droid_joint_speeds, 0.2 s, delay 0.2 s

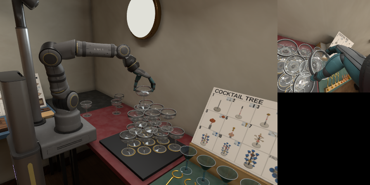R joints -32 -25 -58 109 -35 51 24, 372 -257 1166, 0 0 -100, 77 -64 0, 76, tips 14 -7 104, 18 82 105, 4 83 105. Torso joints 581. Base. Camera -242 -945 1447, 61 73 -31, 77 -64 2

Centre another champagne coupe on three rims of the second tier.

[0.01, 0.09, -0.02, 0.08, -0.05, -0.07, 0.02, 0.24, 0.000, 0.000, 0.000, 0.000, 0.000, 0.000, 0.000, 0.000, 0.000, 0.000, 0.000, 0.000, 0.00]
